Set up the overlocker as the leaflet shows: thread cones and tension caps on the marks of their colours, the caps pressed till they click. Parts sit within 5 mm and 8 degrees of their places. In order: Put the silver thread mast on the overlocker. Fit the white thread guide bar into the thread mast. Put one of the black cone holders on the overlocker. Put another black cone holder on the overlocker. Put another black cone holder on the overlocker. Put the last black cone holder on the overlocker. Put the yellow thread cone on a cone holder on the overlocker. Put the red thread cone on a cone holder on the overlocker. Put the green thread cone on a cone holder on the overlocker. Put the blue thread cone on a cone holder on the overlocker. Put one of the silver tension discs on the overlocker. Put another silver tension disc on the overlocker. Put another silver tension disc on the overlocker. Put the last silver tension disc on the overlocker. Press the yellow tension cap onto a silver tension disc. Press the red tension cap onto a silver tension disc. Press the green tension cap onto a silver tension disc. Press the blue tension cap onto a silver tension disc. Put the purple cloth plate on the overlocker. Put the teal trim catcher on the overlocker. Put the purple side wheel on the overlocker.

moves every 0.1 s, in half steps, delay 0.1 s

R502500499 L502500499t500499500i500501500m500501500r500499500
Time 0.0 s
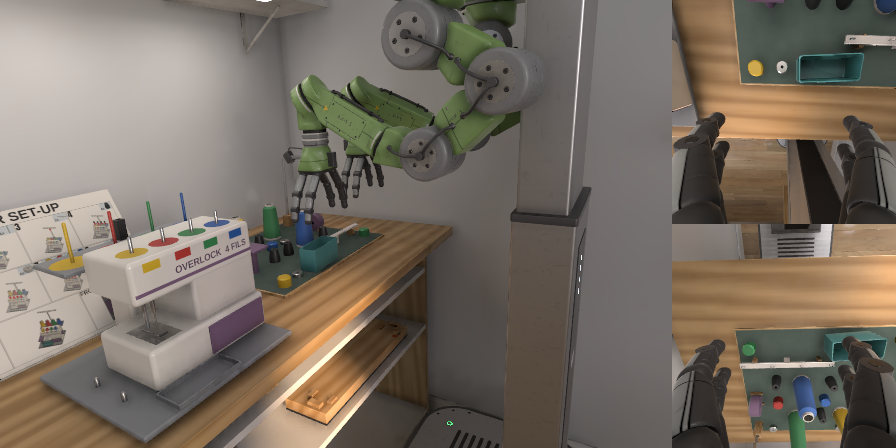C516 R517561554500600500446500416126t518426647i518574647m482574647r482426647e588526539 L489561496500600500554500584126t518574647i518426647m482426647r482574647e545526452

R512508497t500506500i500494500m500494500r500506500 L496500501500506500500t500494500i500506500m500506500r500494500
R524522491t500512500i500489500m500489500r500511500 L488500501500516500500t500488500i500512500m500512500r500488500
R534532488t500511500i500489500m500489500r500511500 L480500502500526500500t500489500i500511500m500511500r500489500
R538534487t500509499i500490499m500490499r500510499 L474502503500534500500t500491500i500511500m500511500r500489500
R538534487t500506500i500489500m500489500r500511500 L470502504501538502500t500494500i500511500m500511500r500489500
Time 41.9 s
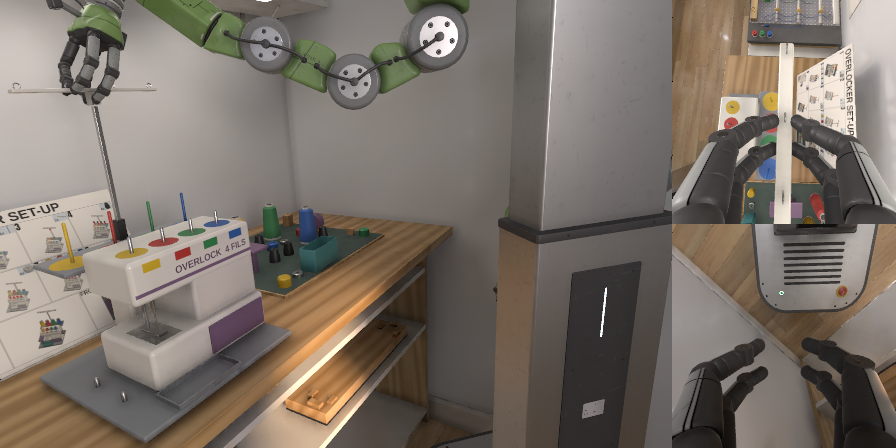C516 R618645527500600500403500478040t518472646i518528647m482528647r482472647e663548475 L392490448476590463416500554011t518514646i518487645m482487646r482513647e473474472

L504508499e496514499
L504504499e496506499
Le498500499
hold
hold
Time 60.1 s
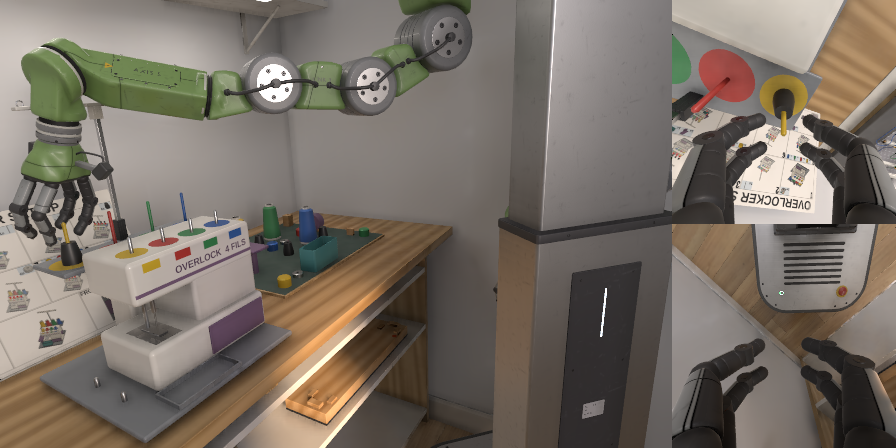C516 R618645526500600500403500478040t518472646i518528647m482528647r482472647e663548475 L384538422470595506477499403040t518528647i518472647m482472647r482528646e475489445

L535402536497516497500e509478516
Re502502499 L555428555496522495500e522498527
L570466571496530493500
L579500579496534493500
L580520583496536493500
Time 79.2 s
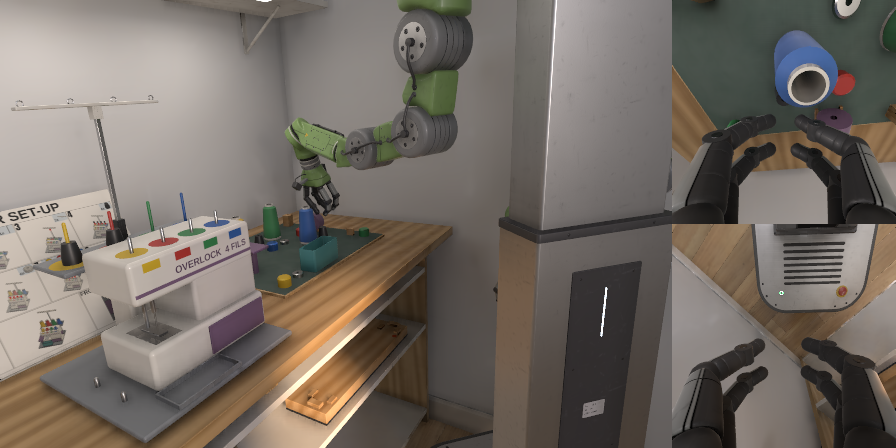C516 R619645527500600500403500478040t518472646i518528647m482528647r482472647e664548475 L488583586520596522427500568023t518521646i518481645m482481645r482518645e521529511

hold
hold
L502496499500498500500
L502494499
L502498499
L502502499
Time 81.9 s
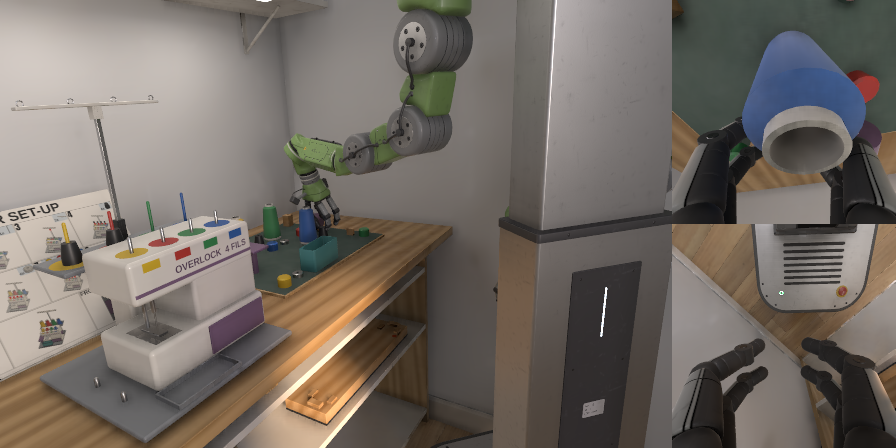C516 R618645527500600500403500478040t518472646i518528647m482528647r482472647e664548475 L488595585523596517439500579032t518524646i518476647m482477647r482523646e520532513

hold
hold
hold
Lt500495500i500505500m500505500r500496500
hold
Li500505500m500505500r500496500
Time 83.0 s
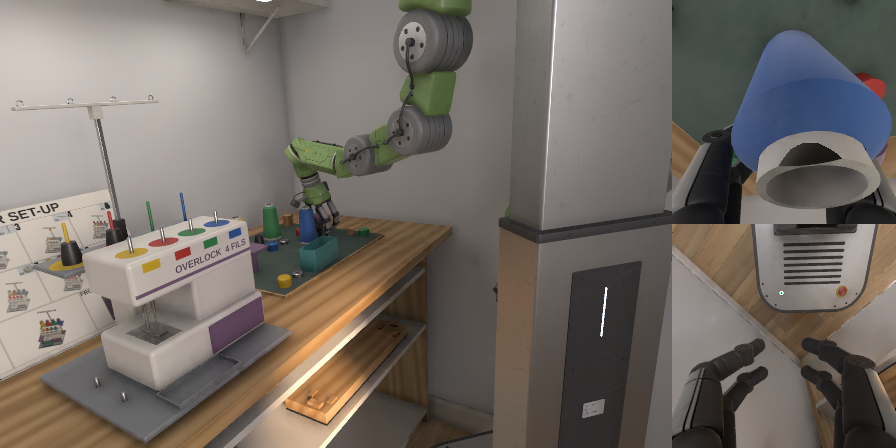C516 R619645527500600500403500478040t518472646i518528647m482528647r482472647e664548475 L488596585523596518439500579024t518520646i518481646m482486646r482515646e520533513

Lt500478491i500530486m500526486r500475486
Lm500518490r500482490
L501484498t500479491i500530485m500517491r500483491
L501456498i500530486
L499424496
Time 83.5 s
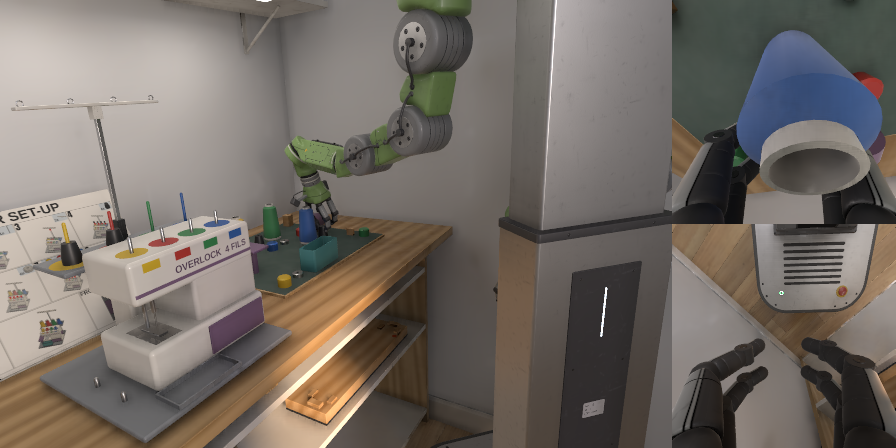C516 R618646527500600500403500478040t518472646i518528647m482528647r482472647e664548475 L488594585523596518439500579020t519518646i518482646m482496642r482506642e520532513

L497400490500498500500
L490392480498492499500
L481394464494484500500
L468406447492474500500
L460422432490468501500
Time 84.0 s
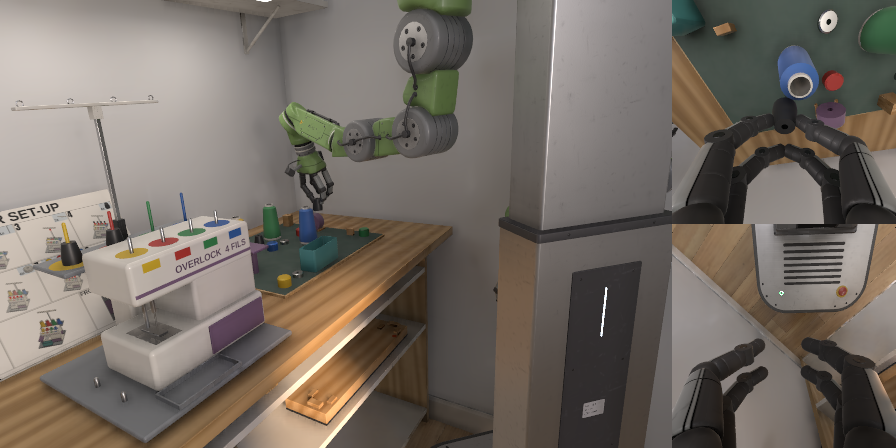C516 R619646527500600500403500478040t518472646i518528647m482528647r482472647e664548475 L484568579520596518430501572020t519518646i518482646m482496642r482506642e520522509

L453442422490464501500
L452458418490462501500
L452468418490460501500
L452472418490460503500
L452474418492460502500
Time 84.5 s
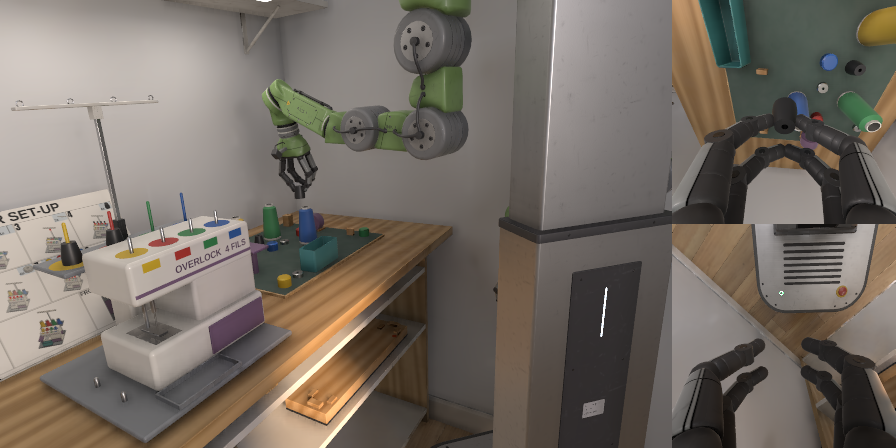C516 R618645527500600500403500478040t518472646i518528647m482528647r482472647e664548475 L471557559512598516410504544020t519518646i518482646m482496642r482506642e519516500

L452474418492460502500
L452474418492460502500e494492473
Re502502499 L452474418493462504500e489502476
L452472418495460504500e489500476
L452472420495460504500e489492476
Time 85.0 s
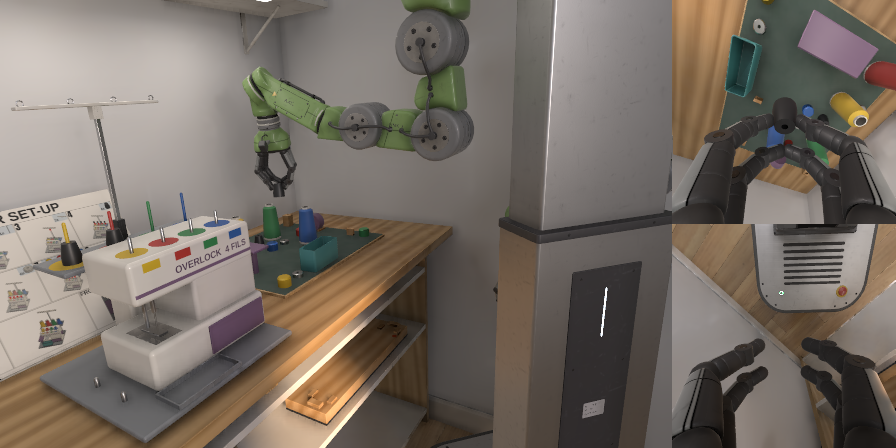C516 R619645527500600500403500478040t518472646i518528647m482528647r482472647e664548475 L458550538504599514401503510020t519518646i518482646m482496642r482506642e517514492

L452474420495460504500e487494477
L452474420497462505500e485494477
L452472420497462505500e485490477
L454472420497460505500e483486478
L454474420499460504500e481488478
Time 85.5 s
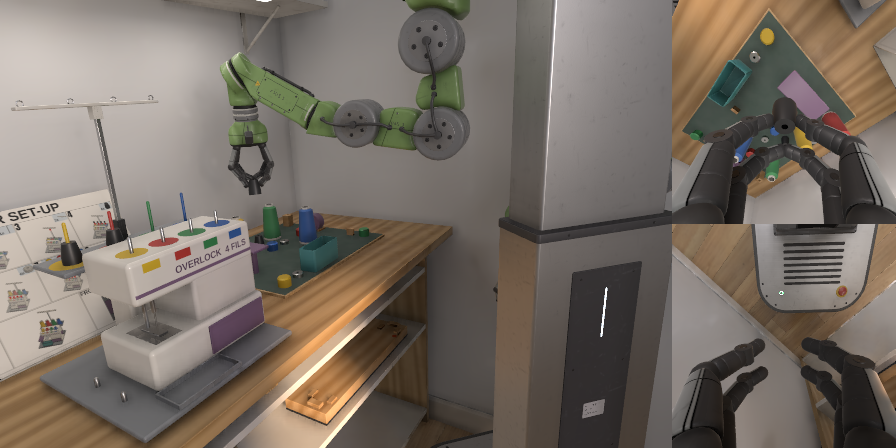C516 R618645527500600500403500478040t518472646i518528647m482528647r482472647e663548475 L445543517496599512403500475020t519518646i518482646m482496642r482506642e514512486

L452474420499460504500
L452472420500460506500
L452472420500460506500
L454474420502460506500
L455474421502462506500
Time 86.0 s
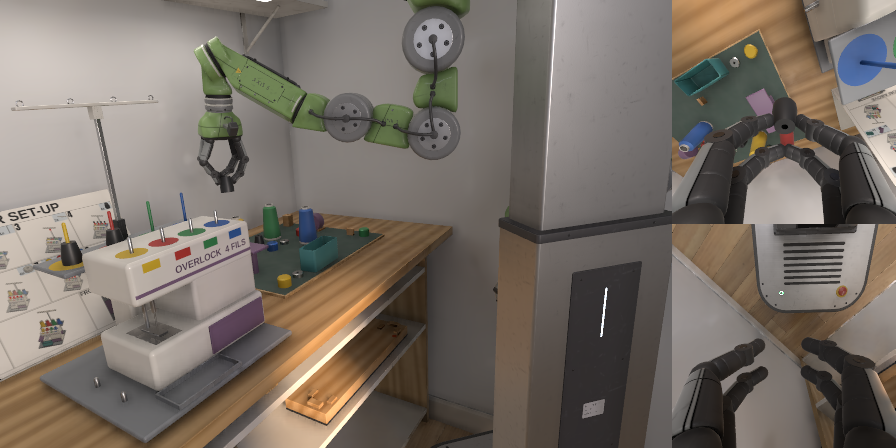C516 R618645527500600500403500478040t518472646i518528647m482528647r482472647e663548475 L431537497488599510419497442020t519518646i518482646m482496642r482506642e508508479

L454472420504460507500
L454472420504460507500
L455472421504460507500
L453472422504462507500
L453472422504462507500
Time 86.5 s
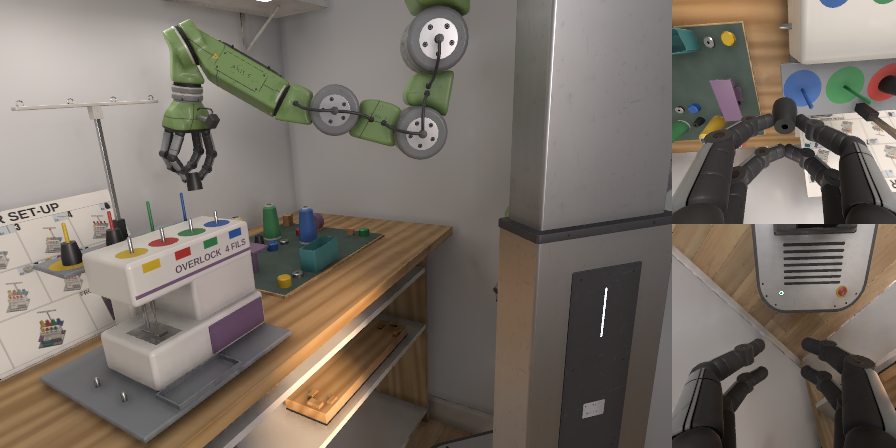C516 R618645527500600500403500478040t518472646i518528647m482528647r482472647e663548475 L418530476480598509444496417020t519518646i518482646m482496642r482506642e500504472

L455474421506462507500
L455474423507462509500
L456474427507464509500
L466482441504470507500
L479496462504480505500
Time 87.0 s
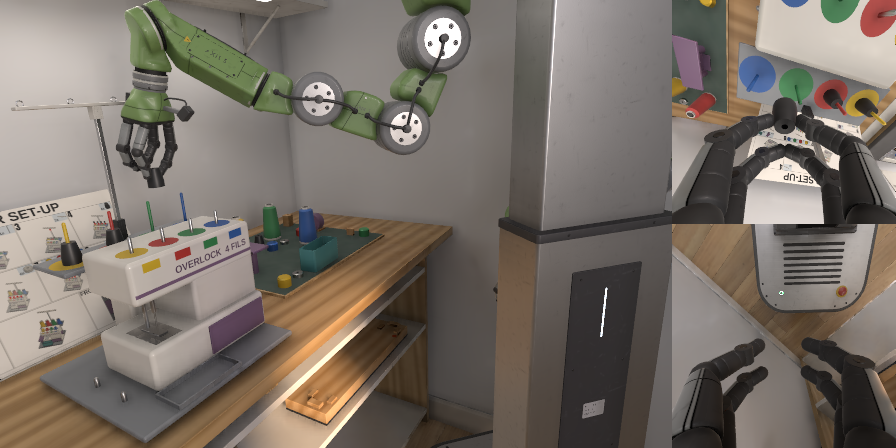C516 R618645527500600500403500478040t518472646i518528647m482528647r482472647e663548475 L407525458474596507471499404020t519518646i518482646m482496642r482506642e493499465

L491506482501490504500
L498506494
L502504501
hold
hold
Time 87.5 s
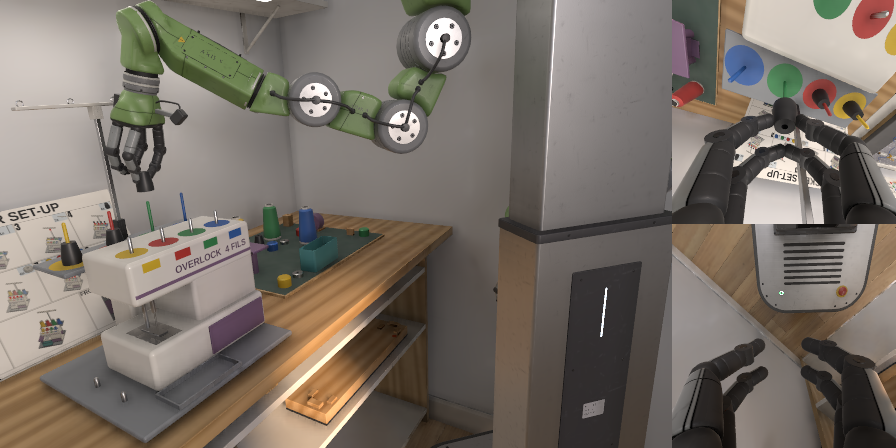C516 R618645527500600500403500478040t518472646i518528647m482528647r482472647e663548475 L405526455472596506477499403020t519518646i518482646m482496642r482506642e491499463

hold
hold
hold
L503498503
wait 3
L504510499
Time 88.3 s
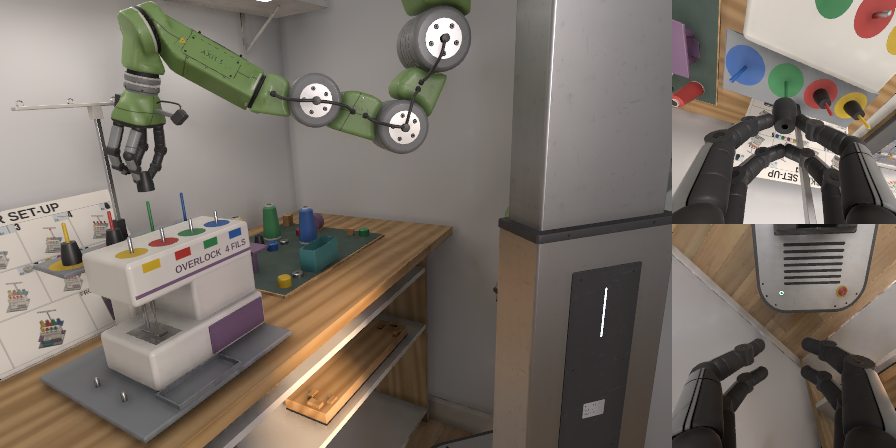C516 R618645527500600500403500478040t518472646i518528647m482528647r482472647e663548475 L405526455472596506477499403020t519518646i518482646m482496642r482506642e492499463

L504522499
L502526499
L502520499
L502520499
L502526499
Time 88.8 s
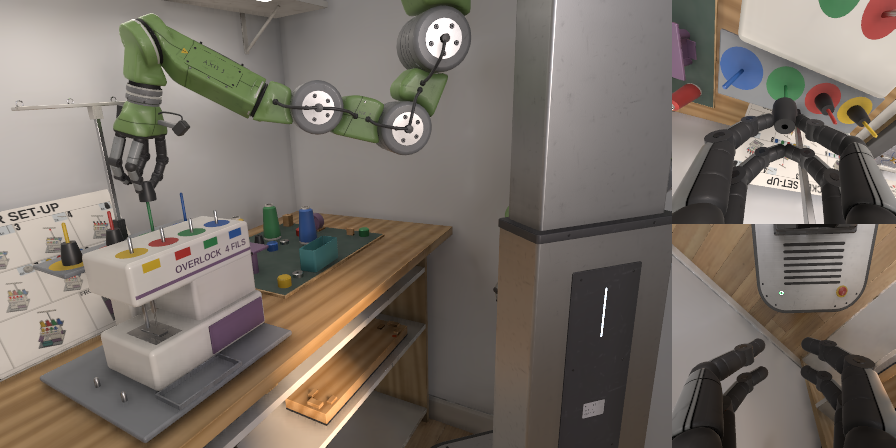C516 R618645527500600500403500478040t518472646i518528647m482528647r482472647e663548475 L405532455471596506477499403020t519518646i518483646m482496642r482506642e492503463

L502538501
L502548501
L503554503
L505554503
L502544501
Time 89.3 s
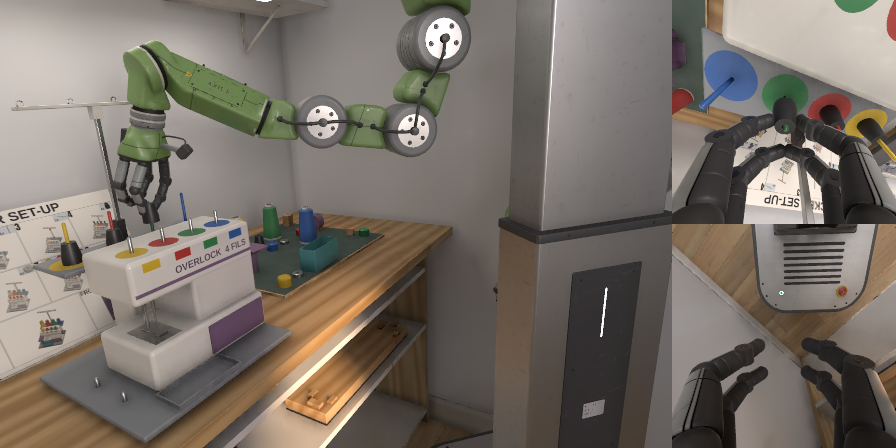C516 R618645527500600500403500478040t518472646i518528647m482528647r482472647e663548475 L405543455472596506477499403020t518519646i518483646m482496642r482506642e494509463

L502534501
L504518501
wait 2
Lt500484494i500523491m500513494r500487494
Lt500494498i500508497m500504498r500496498
Lt500501500i500499500m500499500r500501500
L502500501t500501500i500499500
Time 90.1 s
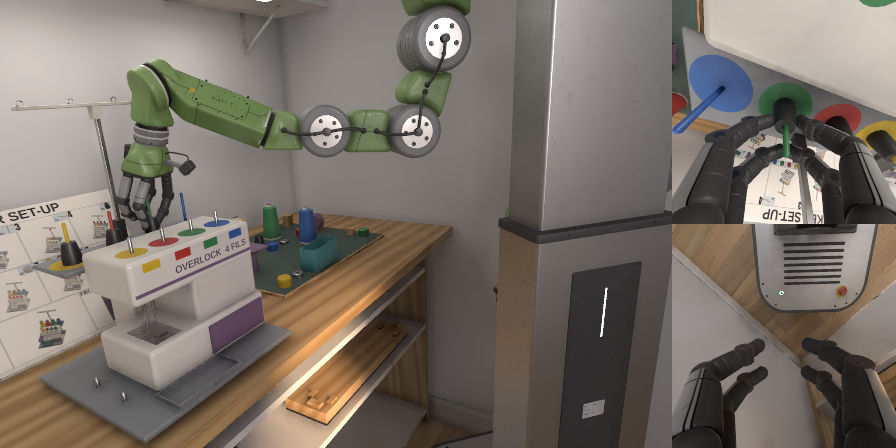C516 R618645527500600500403500478040t518472646i518528647m482528647r482472647e663548475 L405549455471596506477499403021t518519647i518482647m482496642r482507643e495513463

Lt500501500i500498500m500498500r500501500
Lt500502500i500498500m500498500r500502500
Lt500505500i500494500m500492501r500508501
L502498501t500510500i500492500m500483503r500515503
Lt500507500m500483503r500515503
